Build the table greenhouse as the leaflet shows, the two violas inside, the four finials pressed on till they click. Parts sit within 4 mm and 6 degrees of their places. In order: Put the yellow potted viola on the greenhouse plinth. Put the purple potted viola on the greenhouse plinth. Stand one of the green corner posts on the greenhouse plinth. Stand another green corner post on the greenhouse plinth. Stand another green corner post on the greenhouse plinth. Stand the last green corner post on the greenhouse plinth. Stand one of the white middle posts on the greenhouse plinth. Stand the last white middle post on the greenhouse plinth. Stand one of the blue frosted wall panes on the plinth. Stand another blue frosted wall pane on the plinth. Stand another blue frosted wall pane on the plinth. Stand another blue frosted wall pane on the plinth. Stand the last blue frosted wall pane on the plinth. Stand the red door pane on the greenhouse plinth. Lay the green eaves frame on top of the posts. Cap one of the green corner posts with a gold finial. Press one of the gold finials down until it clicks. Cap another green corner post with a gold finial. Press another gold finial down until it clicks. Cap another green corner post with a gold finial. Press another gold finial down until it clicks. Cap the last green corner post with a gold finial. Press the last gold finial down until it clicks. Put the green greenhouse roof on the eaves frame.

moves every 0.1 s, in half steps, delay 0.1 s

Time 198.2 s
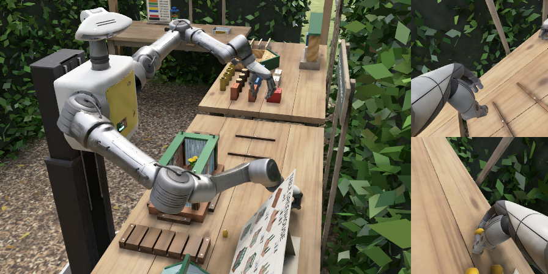C529 R567728528500600500594500535004t517536623i519566624m507547581r489544571e473659467 L556670654500600499406501535042t514478634i525420635m506420635r489420632e466617723

Rt501507497i501493496m500500497r500500498
Rt501511496i502488494r500500497
R497496500t501513496i502487494m500500496r500500497
R497486500t501513496m500500497r500500497
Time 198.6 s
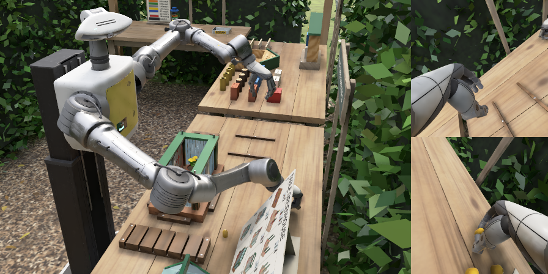C529 R567728528500600500594500535003t517537622i519564623m507547578r489544569e473659467 L556670654500600499406501535042t514478634i525420635m506420635r489420632e466617723

R496472501501498499500t501513496m500500497r500500497
R484458512501490499500t501513495m500500497r500500497
R467448527500482500500t501513496m500500497r500501497
R451438544500472500500t501513496m500500497r500501497
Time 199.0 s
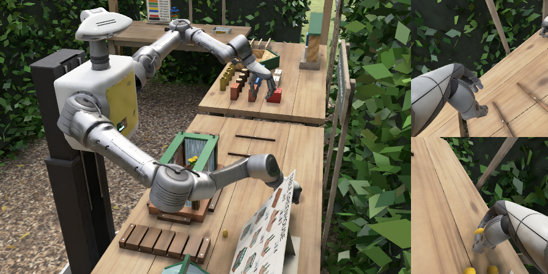C529 R565722529501600500592499539002t517537622i519564623m507547574r489544566e472656465 L556670654500600499406501535042t514478634i525420635m506420635r489420632e466617723

R441434554500464500500t501513496m500500497r500501497
R435434559501462501500t501512495m500500497r500501497
R433434560501462501500t501512495m500500497e507442493
R433436563500460503500t500512496m500501497r500501498
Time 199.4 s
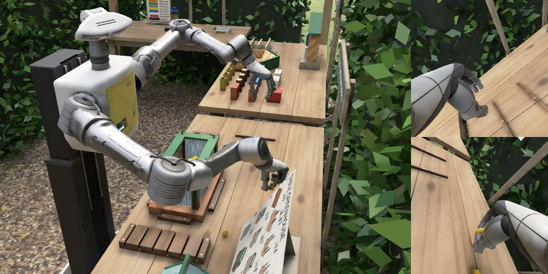C529 R552707542501600500578499562002t518537622i519564623m507548570r489546561e472645461 L556670654500600499406501535042t514478634i525420635m506420635r489420632e466617723

R432436562500460503500t500512496
R433438563501460501500t500512496r500501499
R434440562501460501500t500512496
R434440562501460501500t500512496
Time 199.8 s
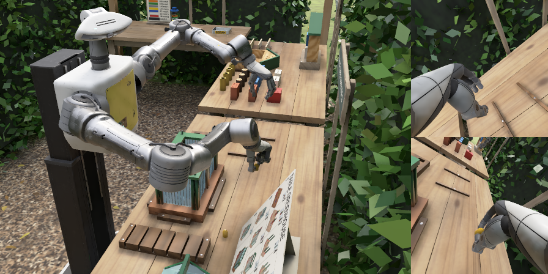C529 R540697553501600500561499579003t517537622i519564623m507548568r489547560e473637461 L556670654500600499406501535042t514478634i525420635m506420635r489420632e466617723

R432442562501460501500t500512496
R432444562501460501500t500512496
R432446562501460501500t500512496
R433448563500460503500t500512496
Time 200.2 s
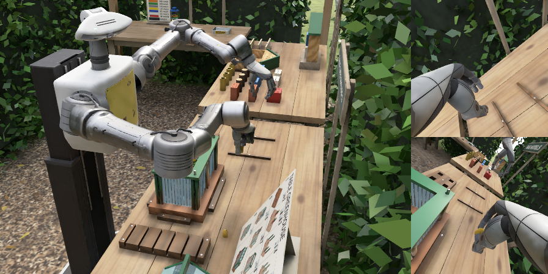C529 R527685565501600500537499593003t517537622i519564623m507548568r489547560e475629463 L556670654500600499406501535042t514478634i525420635m506420635r489420632e466617723

R433450563500460503500t500512496e524464535
R433452563501460501500t500512496
R434458562501462501500t500512496
R438470556500464500500t500512496
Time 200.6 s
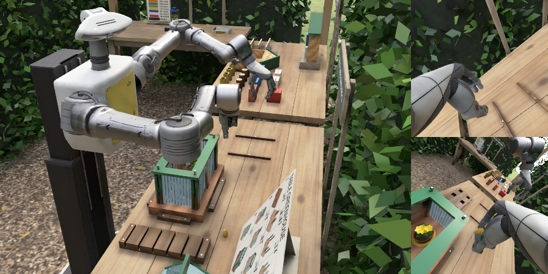C529 R514676578500600501510499600003t517537622i519564623m507548568r489547560e479622470 L556670654500600499406501535042t514478634i525420635m506420635r489420632e466617723

R445482550500468500500t500512496
R460500533501478501500t500512496
R478510517501488501500t500512496
R490510507t500512496
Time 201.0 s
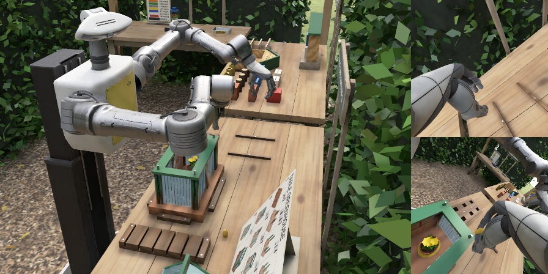C529 R504674587500600500490500600003t517537622i519564623m507548568r489547560e484622477 L556670654500600499406501535042t514478634i525420635m506420635r489420632e466617723

Rt500512496
Rt500512496
Rt500512496
R499500499t500512496
R499510499t500512496
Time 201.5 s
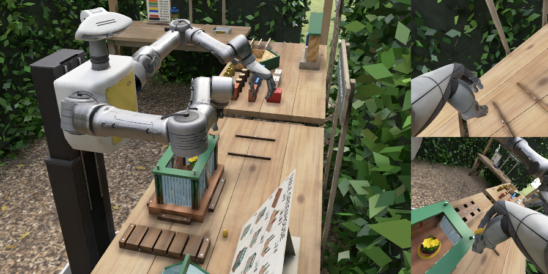C529 R504675587500600501490499599003t517537622i519564623m507548568r489547560e484622478 L556670654500600499406501535042t514478634i525420635m506420635r489420632e466617723

R500520497503500500500t500512496
R500526497t500512496
R500526497t500512496
R497522500t500512496
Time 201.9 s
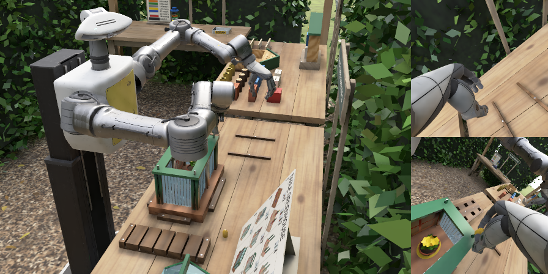C529 R504679587500600502490498599003t517537622i519564623m507548568r489547560e484625477 L556670654500600499406501535042t514478634i525420635m506420635r489420632e466617723

R496518498t500512495
R496510498t500512495
Rt500512496
Rt500512496
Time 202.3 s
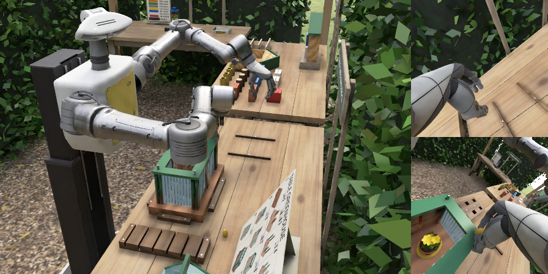C529 R504682587500600502490498599003t517537622i519564623m507548568r489547560e484628477 L556670654500600499406501535042t514478634i525420635m506420635r489420632e466617723

Rt500512496
Rt500509497i502490496
R497504500t500503499i501497499e500496500
R497508500t500499500i500501500e501504501
Re500506500
Rt500499500
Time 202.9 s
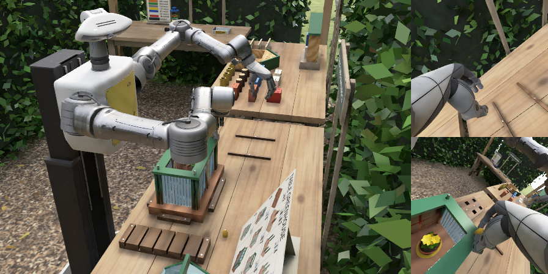C529 R504683587500600502490498599005t517536622i519566624m507548568r489547560e484628477 L556670654500600499406501535042t514478634i525420635m506420635r489420632e466617723

Ri500501500
Rt500497500i500503500
R496492498t499496499i499504499
R497486500t499497500m500500501r500499501
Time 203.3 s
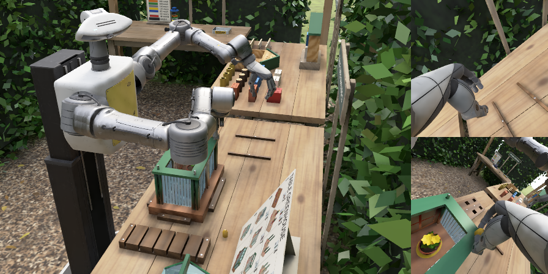C529 R504684587500600502490498599007t517534622i519567624m507548568r489547560e484628477 L556670654500600499406501535042t514478634i525420635m506420635r489420632e466618723

R497474500499500499500i500502500m500499506r500498505
R496468501496500498500t500501501i500499501m499499512r500497511
R496472501t500504501i500496501
R497484500t501505500
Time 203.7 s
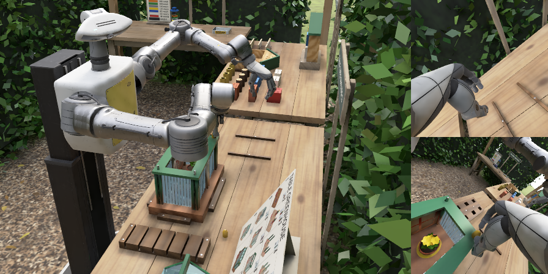C529 R504679587500600500490500599010t517532622i518570624m507547576r489544568e485623478 L556670654500600499406501535042t514478634i525420635m506420635r489420632e466618723

Rt501505500i501495500m500500502
R497500497t501506500i501494500
R496502498t501505500i501494500
R497504500t501505500i500494500
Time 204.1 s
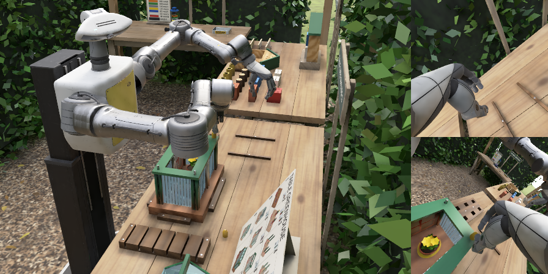C529 R504678587500600500490500599000t518539623i519564624m506547580r489544571e484623478 L556670654500600499406501535042t514478634i525420635m506420635r489420632e466618723

R497506500t501505500i500494500
R499508499t501505500i501494499
R497510497t500502499i500497498
R496516498t500505498i501494497m500500499r500500499
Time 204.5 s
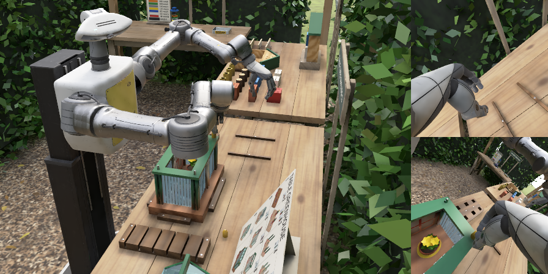C529 R504679587500600500490500599000t518543623i519559625m507547580r489544571e485624478 L556670654500600499406501535042t514478634i525420635m506420635r489420632e466618723

R496520498m500500497r500500497
R497520497i501495498
R497520497m500500497r500500497
hold
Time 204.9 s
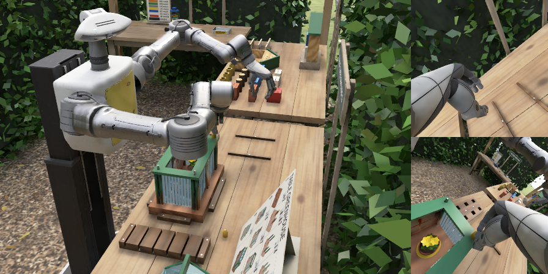C529 R504679587501600500490500599000t518542621i519559623m507547577r489544568e485625478 L556670654500600499406501535042t514478634i525420635m506420635r489420632e466618723

hold
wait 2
Lt500503501i500495502m500504498r500501499
Lt498513502i498485502m499519486r499514493
Lt496523501i494475501m500531465r499533474
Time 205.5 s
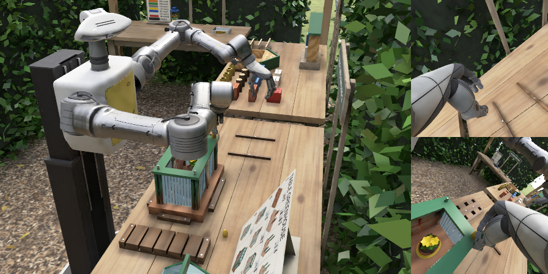C529 R504680588501600501490500599000t518542621i519560623m507547576r489544567e485625478 L556670654500600499406501535043t514479634i525419636m506421635r489420632e466618723

Lt496526498i494475497m501525455r500535452
Lt497519497i494484496m501512462r500520453
Lr500505470
Lm500500492r501499488
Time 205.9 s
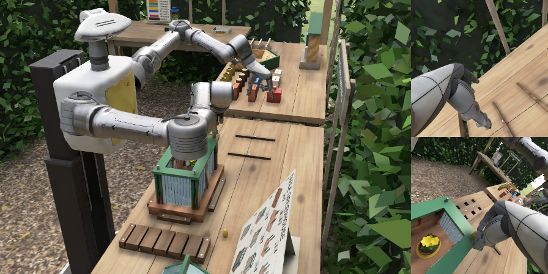C529 R504680588501600501490500599000t518542621i519560623m507547576r489544567e485625478 L556670654500600499406501535067t509506634i518393636m506453588r488458585e466618723

Lr501499495
R497516497t500504500i500496499m500500499 L499498496t501496501i500498500r501499497
R497504497t500501500i500498500m500500499 L498498486500502500500t501492501i500502500
R497490494t500499500i500501500m500500501 L496498471500506500500t502490501i500506500
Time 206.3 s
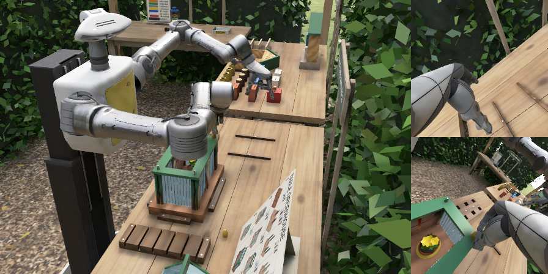C529 R504680588501600500490500599000t518542621i519560623m507547576r489544567e485625478 L556670654500600499406501535071t509509633i516392636m506453580r489457572e466618723

R497468481500504500500m500500501e491474487 L494502446500512500500t502490500i500509500
R493448463500510500500t500497500i500504500r500500501 L492506419500518500500t502490500i500510500
R491450430500518500500t499493500i499507500m500500502r500500502 L490512399500522500500t502490497i500510497
R491462403500526500500t498490501i498509500r500500503 L490516388501524499500t502490493i500510493
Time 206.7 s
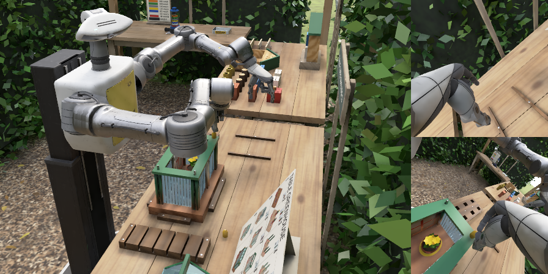C529 R504674584500600500493500600000t518541621i519561623m507547576r489544567e482620475 L556671644500600499409501542053t511496634i516402636m506453580r489457571e473626721

R492474386501530501500t498488501i498511500m500500502r500500503 L492520383501524499500t503490490i500510490
R492482383501532501500t498490501i498509501m500500502e416482406 L490522385500524500500t502491491i500509491
R492488383499532501500i499506500m500500502 L489524386500524500500t502493496i500504498
R492488386499532501500 L490524388499526499500t500498501i500502501m500500499r500500499
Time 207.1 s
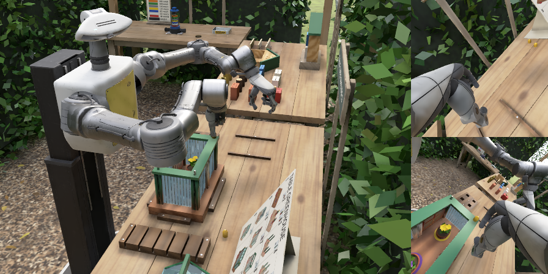C529 R503668560500600501516499599017t516527622i517574624m507547579r489544571e463615452 L555675618500600500419500558030t514481624i517418625m506453580r489457571e492642707

R490492385499532501500 L490524388499526499500t499504502i500500498m500501500r499500500
R490494385500532500500 L490524388500524500500t500501498i500502497r500500501
R490494385500532500500 L490526388500524500500t501498497i500502498m500500501r500500501
R492496383499532501500e398486452 L490528388500524500500t501496498i500503500
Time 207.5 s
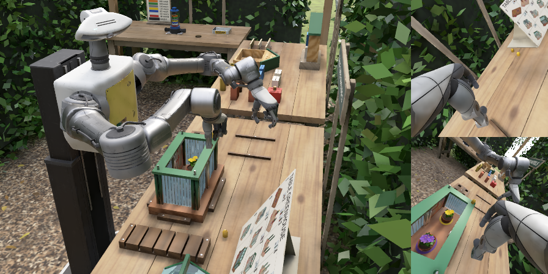C529 R502666537500600501538499593019t516526622i517576623m507547580r489544571e442613438 L554681595500600500430500572030t514482623i517419624m506453580r489457572e505652691

R492496383499532501500e399482462 L490528388499524499500t500499500i500501500
R490496385499532501500e401482471 L490528390499524499500t500496500i501505499m500500499r500500498
R492498386499532501500e402484475 L490528390499524499500t500501500i500501500m500500499r500500499
R492500386499532501500 L492530392499524499500t500498500
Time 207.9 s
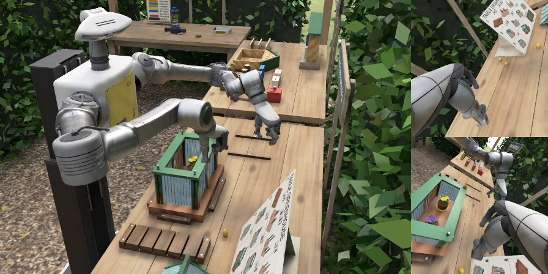C529 R501666516500600501556499583019t516526622i517576623m507547580r489544571e426610432 L553686575500600500442500582026t515479623i517421623m506453580r489457571e512657678

R492500386497532500500 L492532392499524499500r500500501
R492500386497532500500 L492534392499524501500i500499500m500500501
R492500386500532500500 L493534393499522501500
R492502386500532500500 L493536393499522499500
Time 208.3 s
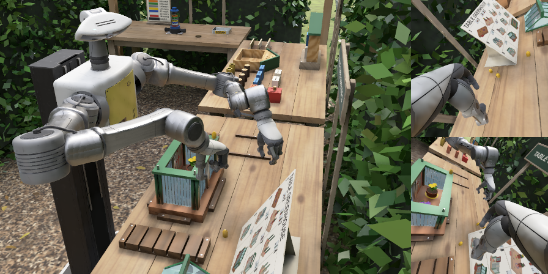C529 R500666489500600501575500566019t516526622i517576623m507547580r489544571e403607429 L551694549499600501459499591024t515478623i517422624m506453580r489457571e519662653

R492502386497532500500 L493540396499522499500
R493502388497532500500 L493542399499522499500
R492504389499532501500 L495546408497520500500
R493504391499532501500 L496548423497518500500
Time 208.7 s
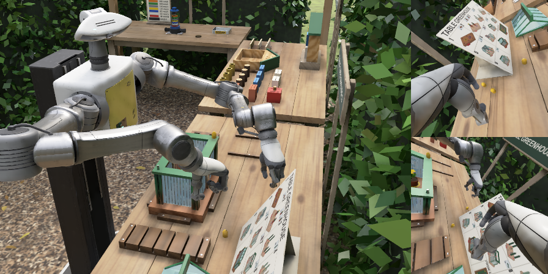C529 R499667468500600501587500550019t516526622i517576623m507547580r489544571e394606429 L550701530499600501472499596024t515478623i517421624m506453581r489457571e520663638

R493506396497530500500 L497540452
R493506409497526500500 L498530477497504497500
R493506436499518499500 L500516497499502499500
R496504463499512499500 L500504503
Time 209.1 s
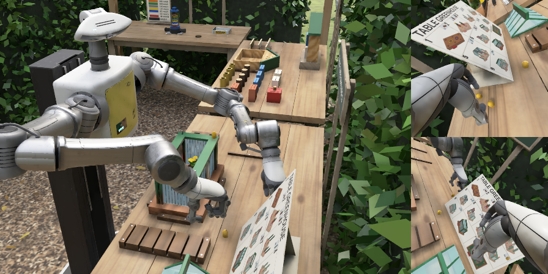C529 R498669446499600501595500531019t516526622i517576623m507547580r489544571e388605430 L550709518500600501481499598024t515478623i517421624m506453581r489457571e518666626

R497504484
hold
R500498503
hold
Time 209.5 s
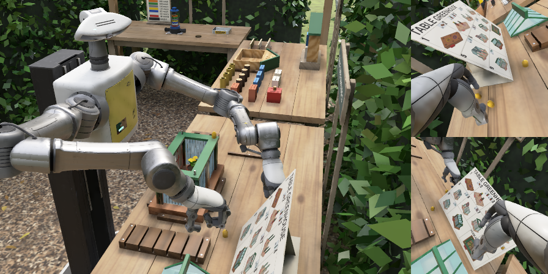C529 R498670440500600501597500526019t516526622i517576623m507547580r489544571e386605430 L550710518500600501481499598024t515478623i517421624m506453581r489457571e518666626

hold
hold
L500498503
R500496508 L500498506
L500498506
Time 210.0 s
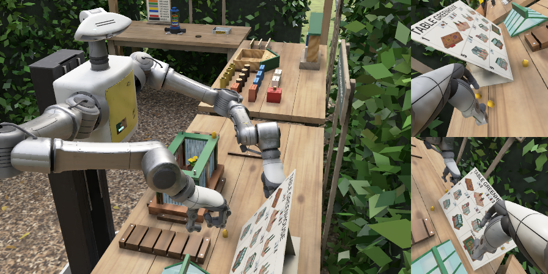C529 R498670441500600501597500526019t516526622i517576623m507547580r489544571e387605430 L550710518500600501481499598024t515478623i517421624m506453581r489457571e518666626

hold
hold
hold
L500508503
L501520501497500500500
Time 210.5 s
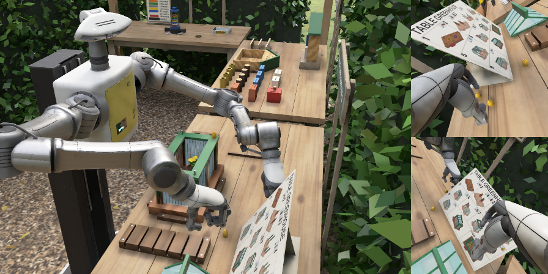C529 R498670441500600501597500526019t516526622i517576623m507547580r489544571e387605430 L550710518500600501481499598024t515478623i517421624m506453581r489457571e518666626

L503542503e493516495
L503556503
L501562504
L500554503t500498500i500502500
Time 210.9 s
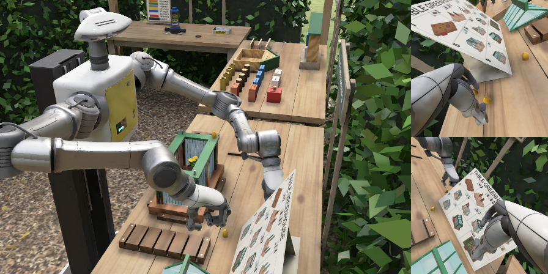C529 R498670441500600501597500526019t516526622i517576623m507547580r489544571e387605430 L551721518500600500481500598024t515478623i517421624m506453581r489457571e516671626

L499540501t501495500i501505500
L497526503t501495500
L497510503t501495500i501505500
Lt501495500i500505500
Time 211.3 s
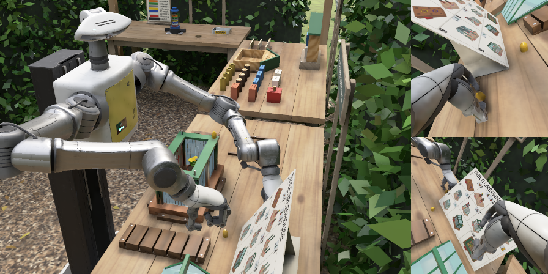C529 R498670441500600501597500526019t516526622i517576623m507547580r489544571e387605430 L551728518500600500481500598018t516473623i518426624m506453581r489457571e515674625

L499498501t501495500i500505500
Lt501495500i500505500
Lt501495500i501505500
Lt501495500i501505500
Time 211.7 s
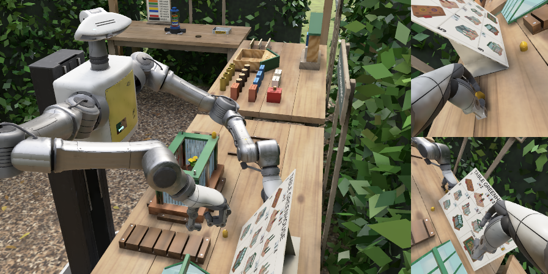C529 R498670441500600501597500526019t516526622i517576623m507547580r489544571e387605430 L551728518500600499481500598008t517466622i518432624m507453580r489457571e515674625

Lt501495500i501505500
Lt500499500i500501500
Lt500495498i500505497m500500499r500500499
Lt501490496i501510495m500500496r500500497
